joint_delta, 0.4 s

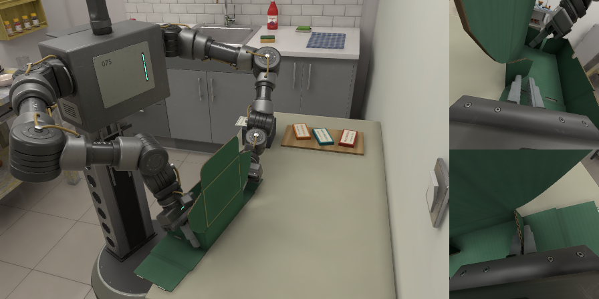R joints 90 31 -110 105 -58 -32 -26, 596 -202 22, 49 5 -87, 8 -100 0, 2. L joints 80 26 -123 92 11 6 -104, 568 -10 31, 22 -89 -41, -97 -24 0, 14. Torso joints 743. Base. Camera 1109 -656 734, -55 64 -53, 77 63 -5

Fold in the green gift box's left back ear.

R492498495500510479496498 L484462528482492418531500 B500500500
